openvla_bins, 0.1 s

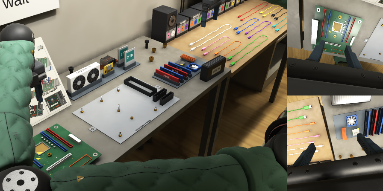R 317 -361 1568, -3 82 57, -60 44 -67, 110. L -343 22 986, -3 82 58, 63 -43 65, 54. Camera 823, 3 -82 -57

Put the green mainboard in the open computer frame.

128 128 128 128 128 128 255 123 146 123 128 129 129 124
